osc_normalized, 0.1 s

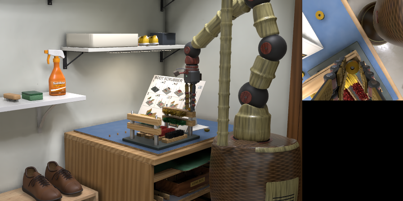R 347 133 178, 0 0 -100, -99 11 0, 27. Base. Camera -1406 1107 541, 91 -39 -17, -40 -92 1

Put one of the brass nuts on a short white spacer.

[-0.002, 0.002, 0.000, 0.002, -0.003, -0.354, 0.74, 0.000, 0.000, 0.000]
